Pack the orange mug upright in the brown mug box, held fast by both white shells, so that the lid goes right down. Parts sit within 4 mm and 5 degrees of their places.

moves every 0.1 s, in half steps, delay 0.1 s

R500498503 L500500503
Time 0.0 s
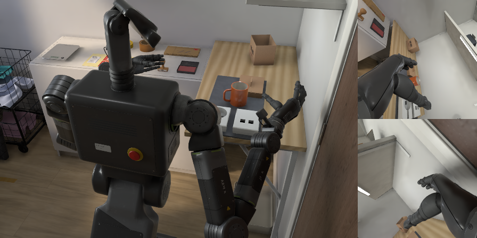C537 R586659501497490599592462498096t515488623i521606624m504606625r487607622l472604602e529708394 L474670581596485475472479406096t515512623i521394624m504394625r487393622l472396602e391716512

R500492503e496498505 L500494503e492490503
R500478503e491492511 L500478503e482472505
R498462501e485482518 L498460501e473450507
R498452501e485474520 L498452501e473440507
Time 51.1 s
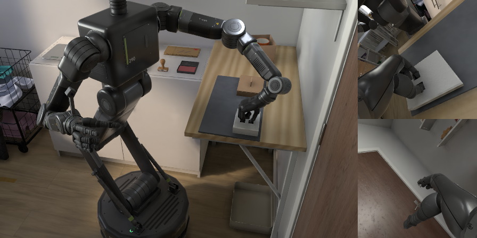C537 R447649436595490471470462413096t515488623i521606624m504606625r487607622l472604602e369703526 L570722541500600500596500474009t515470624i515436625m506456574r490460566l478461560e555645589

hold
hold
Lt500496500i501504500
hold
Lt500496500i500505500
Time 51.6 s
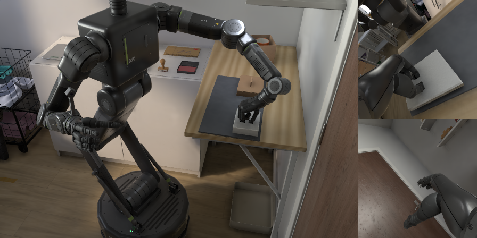C537 R447649437595490471470462413096t515488623i521606624m504606625r487607622l472604602e369703526 L570722541500600500596500474005t515468624i516439625m506456574r490460566l478461560e555645589

Lt500496500i500505500
Lt500499500i500502500
Lt500494498i501506498m500500499r500499498l501500498
Lt501489496i502510496m500500497r500500497l501500497
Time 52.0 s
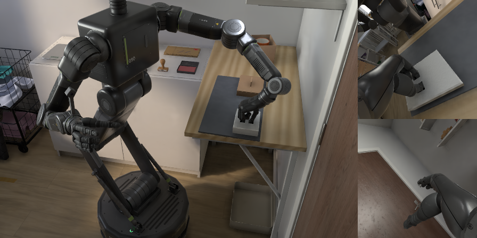C537 R447649437595490471470462413096t515488623i521606624m504606625r487607622l472604602e369703526 L570722541500600500596500474003t515467625i516440626m506456574r490460566l478461560e555645589

Lt501488496i502511496r500500497
L501492502t501487496i502512496m500500497r500500497l501500497
L500478500m500500497r500500497
L500468500m500500497r500500497l501500498
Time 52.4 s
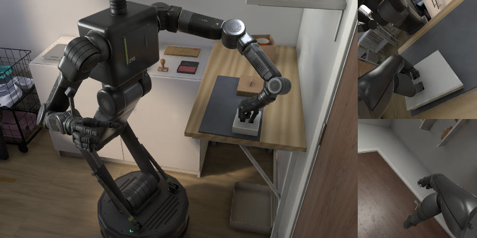C537 R447650436595490471470462413096t515488623i521606624m504606625r487607622l472604602e369703526 L570721541500600500596500474001t515465624i516441625m507456570r490460562l479461556e555645589

L500468500m500500497r500500497l500500498
L501478502
L501488502m500500497r500499497l500500498
hold
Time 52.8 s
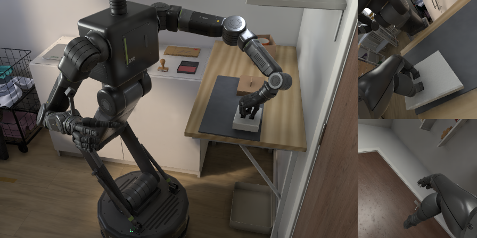C537 R447649437595490471470462413096t515488623i521606624m504606625r487607622l472604602e369703526 L570716541500600500596500474001t515465624i516441625m507456567r490460559l479461554e556642591

Lm500500497l500499498
hold
L501498504500498500500m500499498r499499499
L505488521500492500500e509482523
L514478544500484500500r500499499l500499499
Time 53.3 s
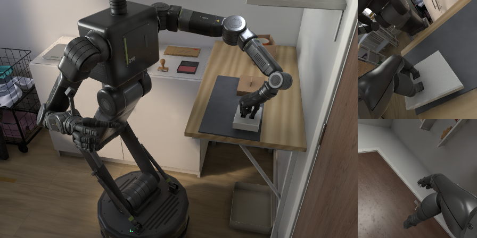C537 R447650436595490471470462413096t515488623i521606624m504606625r487607622l472604602e369703526 L570716541500600500597500474002t515465624i516441625m507455563r490459557l479460552e557641592

L522472573500472500500
L527474591501464502500
L528478595501460502500t502488496r500499499l500499500
L526478592500458500500e506480609
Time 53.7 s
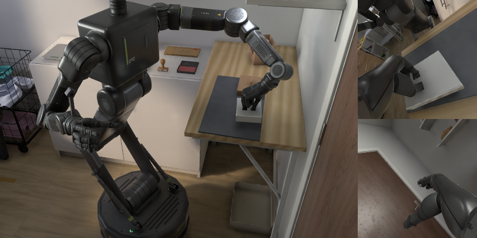C537 R447649437595490471470462413096t515488623i521606624m504606625r487607622l472604602e369703526 L574711555500600500600500493002t515465624i516441625m507455563r490458556l478459551e560636611

L524480586500458500500e498476602
L522480580501458502500
L523482574500456503500
L522482573500456503500
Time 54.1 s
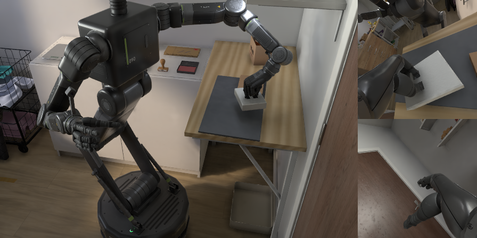C537 R447649437595490471470462413096t515488623i521606624m504606625r487607622l472604602e369703526 L578708571500600501598500521002t515465624i516441625m507455563r490457556l478458551e559633629

L522484570500458500500
L520484567500460500500
L519484565500460500500e476492573
L518482563500458500500e471492570
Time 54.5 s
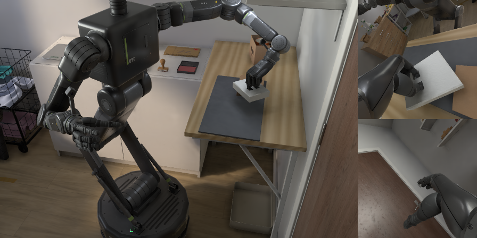C537 R447649437595490471470462413096t515488623i521606624m504606625r487607622l472604602e369703526 L582705583499600500590501544002t515465624i516441625m507455563r490457556l478458551e556632641

L519484562500456500500e468494566
L518486561501456502500e466494563
L518486561500458500500
L517484559500458500500
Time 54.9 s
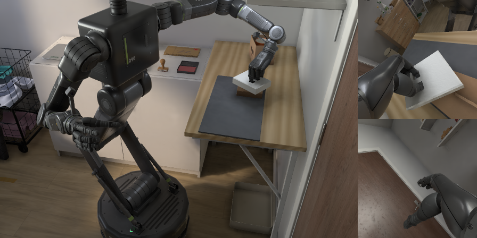C537 R447649437595490471470462413096t515488623i521606624m504606625r487607622l472604602e369703526 L586702597499600500571501570002t515465624i516441625m507455563r490457556l478458551e548631657

L516486557500460500500
L518484556500458500500
L518484556500458500500
L518486556500458500500
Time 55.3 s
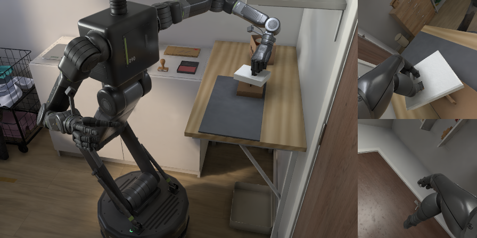C537 R447649437595490471470462413096t515488623i521606624m504606625r487607622l472604602e369703526 L589699608499600499549501587002t515465624i516441625m507455563r490457556l478458551e541632668

L518486556500458500500
L519486555500458500500
L518484553500458500500
L516486554500458500500
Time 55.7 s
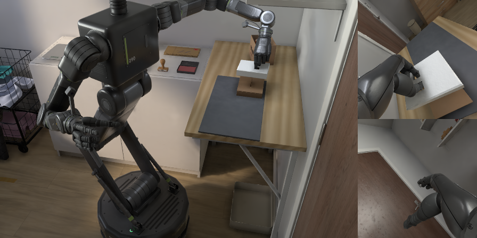C537 R447649437595490471470462413096t515488623i521606624m504606625r487607622l472604602e369703526 L592697618499600498527502596002t515465624i516441625m507455563r490457556l478458551e535633674

L515486553500458500500
L518486553500458500500
L518486553500458500500
L518484553500458500500
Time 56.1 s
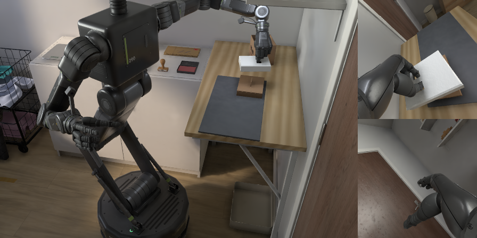C537 R447649437595490471470462413096t515488623i521606624m504606625r487607622l472604602e369703526 L595695630500600498496502600002t515465624i516441625m507455563r490457556l478458551e526636682

L516484554500458500500
L516484554500458500500
L518486556502458499500e467516519
L518488556502458499500e467516519
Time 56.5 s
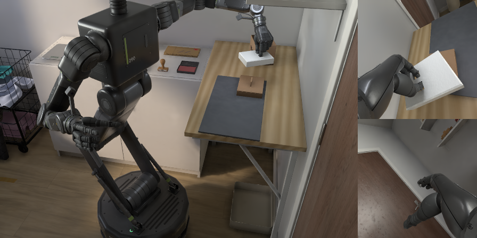C537 R447649437595490471470462413096t515488623i521606624m504606625r487607622l472604602e369703526 L598692641500600498468502595002t515465624i516441625m507455563r490457556l478458551e519638686

L518488556500458500500e472516515
L518488556500458500500
L520488559500458500500
L518490561500458500500
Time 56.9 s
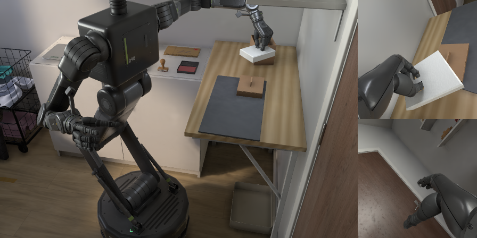C537 R447649437595490471470462413096t515488623i521606624m504606625r487607622l472604602e369703526 L602690653501600498443503582002t515465624i516441625m507455563r490457556l478458551e514640689

L519494562500458500500
L519496562502458499500
L521496564502458499500
L520496567500458500500
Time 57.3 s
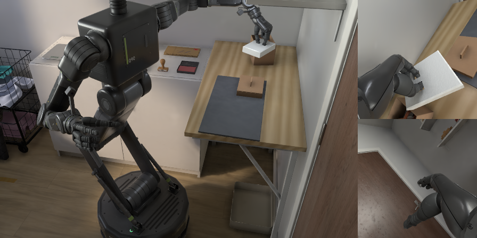C537 R447649437595490471470462413096t515488623i521606624m504606625r487607622l472604602e369703526 L605689664502600498425503566002t515465624i516441625m507455563r490457556l478458551e511640690

L521498568500458500500
L522500570500458500500
L523500574502458499500
L524500579502458499500
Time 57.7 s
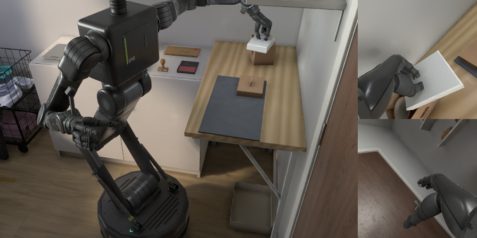C537 R447649437595490471470462413096t515488623i521606624m504606625r487607622l472604602e369703526 L609689679502600498408503539002t515465624i516441625m507455563r490457556l478458551e510639691

L526500582502458499500e514500495
L528500588500458500500e523500491
L528500588500460500500
L526500585502464499500
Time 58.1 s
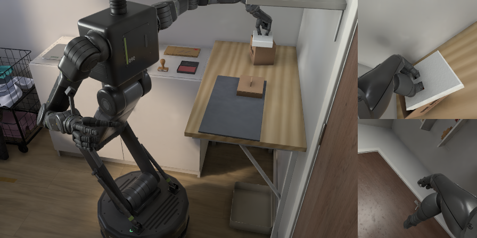C537 R447649437595490471470462413096t515488623i521606624m504606625r487607622l472604602e369703526 L613690694503600498401503516002t515465624i516441625m507455563r490457556l478458551e512639690

L520502567503474500500
L515502546502482499500
L508502521
hold
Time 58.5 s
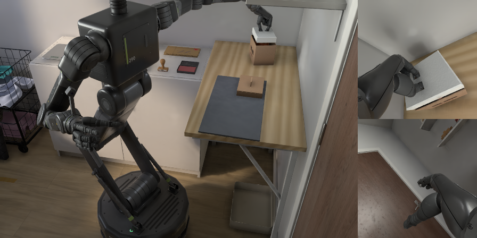C537 R447649437595490471470462413096t515488623i521606624m504606625r487607622l472604602e369703526 L617690708503600499400503497002t515465624i516441625m507455563r490457556l478458551e518638687

hold
hold
Li502513495
Lt503489497
L500498493
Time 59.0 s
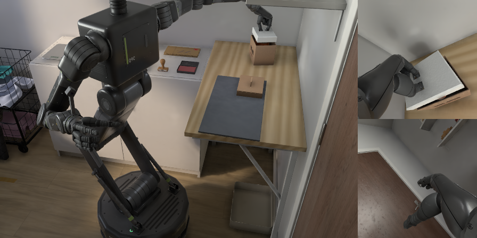C537 R447649437595490471470462413096t515488623i521606624m504606625r487607622l472604602e369703526 L617691709503600499400503495002t515465624i516441625m507455563r490457556l478458551e518637687

L501498492
hold
hold
Lt500487496
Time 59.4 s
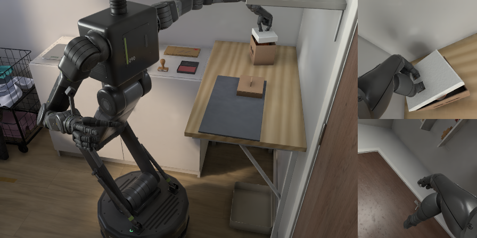C537 R447649437595490471470462413096t515488623i521606624m504606625r487607622l472604602e369703526 L618691708503600499400503495002t517466624i517442625m507455563r490457556l478458551e518637687

hold
L500498497501500502500
L500500497501504504500
L500502497500508507500
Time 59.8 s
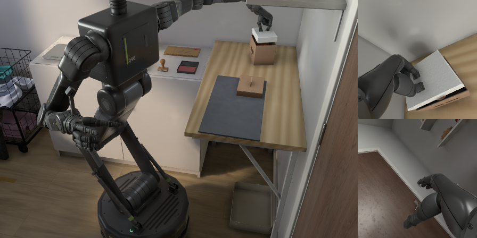C537 R447649437595490471470462413096t515488623i521606624m504606625r487607622l472604602e369703526 L618691708503600499400503495002t516466624i517442625m507455563r490457556l478458551e519637686

L502504496501510509500
L502504496502510506500
L501506494501506504500
L498510497
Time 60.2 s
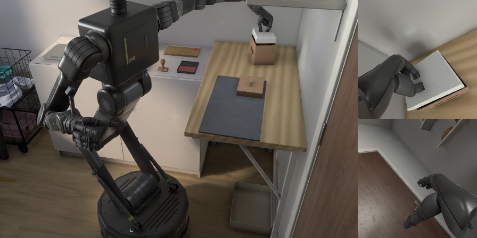C537 R447649437595490471470462413096t515488623i521606624m504606625r487607622l472604602e369703526 L618692708498600500400498502002t516466624i517442625m507455563r490457556l478458551e522637684

L500512497
L500512497
L500512497
L499514496
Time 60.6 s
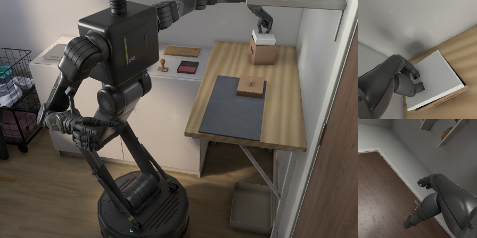C537 R447649437595490471470462413096t515488623i521606624m504606625r487607622l472604602e369703526 L618694708497600500400497502002t516466624i517442625m507455563r490457556l478458551e523636684

L499520496
L499524496
L500528497
L500526497
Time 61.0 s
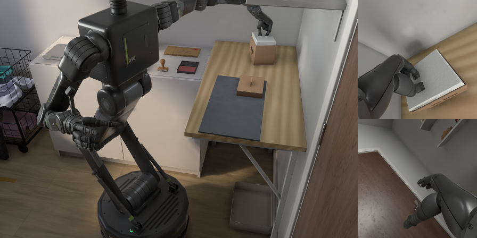C537 R447649437595490471470462413096t515488623i521606624m504606625r487607622l472604602e369703526 L618699708498600500400498502002t516466624i517442625m507455563r490457556l478458551e524637683

L500522497
L499514498
hold
hold
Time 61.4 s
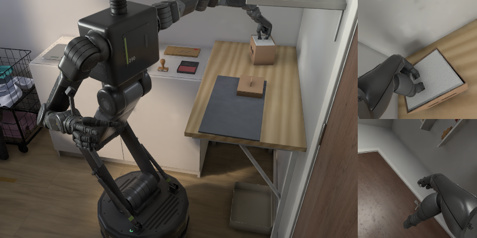C537 R447649437595490471470462413096t515488623i521606624m504606625r487607622l472604602e369703526 L618703708498600499400498502002t516466624i517442625m507455563r490457556l478458551e525637682

Lt502488497i501510497
L500500497t501495499i501505499
Lt500501500i501500500
Li500499500
Lt500502500i500499500
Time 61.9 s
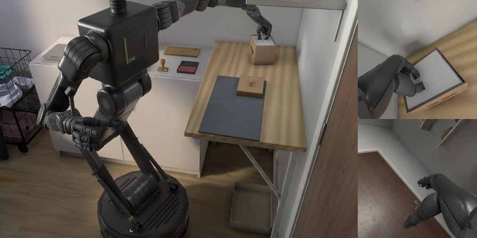C537 R447649437595490471470462413096t515488623i521606624m504606625r487607622l472604602e369703526 L618703708498600500400498502004t516467625i517441626m507455563r490457556l478458551e525637682

Lt500502500i499498500
hold
hold
hold
L499488496i500499499
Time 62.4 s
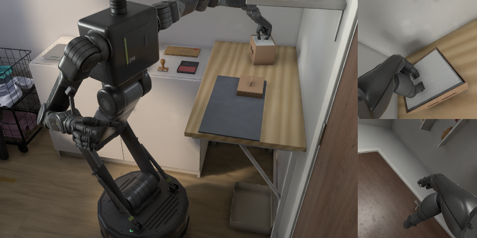C537 R447649437595490471470462413096t515488623i521606624m504606625r487607622l472604602e369703526 L618703708498600500400498502007t516469625i516439625m507455563r490457556l478458551e525637682

L499478496i500499500m500502503r500500503l501502502
L499466496t499500500m500502505r500501504l500501503
L500456497i499499501m500501507r500502507l501502505
L500454497i499499500l500501503
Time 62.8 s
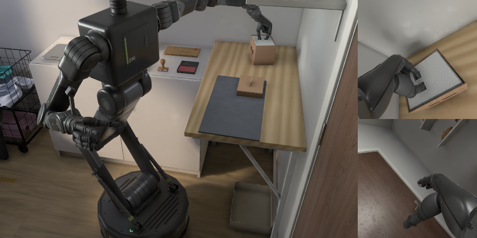C537 R447649437595490471470462413096t515488623i521606624m504606625r487607622l472604602e369703526 L617700708498600500400498502007t516469625i516438625m507457566r490458558l478459553e524637683

L500458497r500500504
L499472496m500500502r500500502l500500502
Lm500500502r500500502l500500503
Lm499500502l500500502
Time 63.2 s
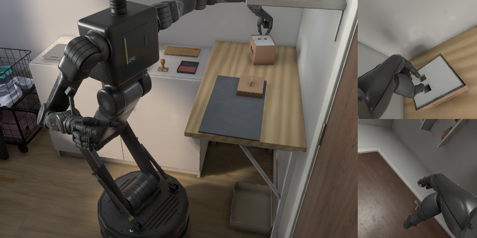C537 R447649437595490471470462413096t515488623i521606624m504606625r487607622l472604602e369703526 L617693708498600500400498502008t515469625i515437625m507457571r490459564l478460557e523636684

L500498497m499500502r500500502l500500502
Lm500500502l501500501
Lt500501500i500499500
Lt500507501i500492502m500499507
Lt500520502i501480502m499494525
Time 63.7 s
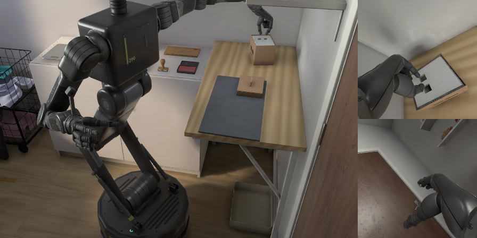C537 R447649437595490471470462413096t515488623i521606624m504606625r487607622l472604602e369703526 L617693708498600500400498502008t515470625i515436626m507457574r490459566l479460559e523636684

Lt500533500i503468500m498470545
Lt500534498i507470498m497450543
Lt500524497i506479497m498449525l500501500
Li505490498m503464506
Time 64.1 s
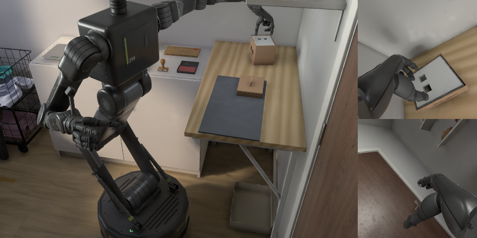C537 R447649437595490471470462413096t515488623i521606624m504606625r487607622l472604602e369703526 L617693708498600500400498502080t515505625i520401626m503420624r490459566l479460559e523636684

Lm503482499
hold
hold
hold
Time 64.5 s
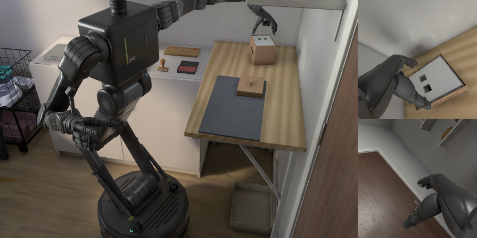C537 R447649437595490471470462413096t515488623i521606624m504606625r487607622l472604602e369703526 L617693708498600500400498502096t515512623i523396625m506394625r490459566l479461559e523636684

L493500473504502499500t500490501i500505500m500506500
L483500448506504498500t500484501i500511500m500512500
L471500418512506496500t500485501m500512500e435512536
L465498402515506494500t500487500i501506498m500512500e437514532
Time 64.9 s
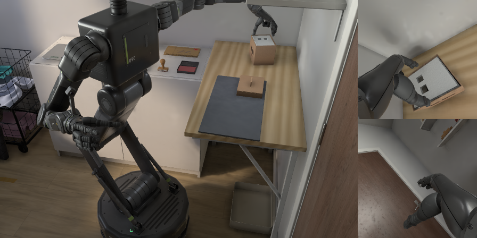C537 R447649437595490471470462413096t515488623i521606624m504606625r487607622l472604602e369703526 L616693703498600502400498503081t515500624i523406627m506402625r490459566l479461559e516637688

L464500386519510492500t500487500i501507499m500512500
L463500382520512493500t500486500i500512500m500512500
L462504380521512492500t500487500i500514500m500512500
L462506380523512491500t500490500i500513500m500512500
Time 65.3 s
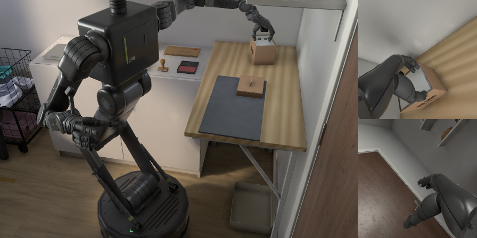C537 R447649437595490471470462413096t515488623i521606624m504606625r487607622l472604602e369703526 L609694682503599515400502510052t515484624i524417625m506417625r490459566l479461559e507638692

L461514383525514490500t500492500i500512500m500512500e494498502
L460520384526514489500t500497500e505502497
L460528384525514487500t500498500i500501500m500502500r500500499e519504492
L461530386524514485500t500501500i500501500m500502500e531502485
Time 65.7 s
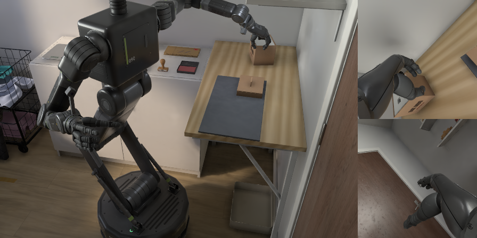C537 R447649437595490471470462413096t515488623i521606624m504606625r487607622l472604602e370703526 L602697661513594531402507519030t515475624i524430625m506430625r490459566l479461559e507637692

L462534387524514488500t500501500m500501500
L462532387522512487500t500495499i500504500m500503499
L461534386521512488500t500498500i500501500m500502500
L462534390519510489500t500498500m500501500
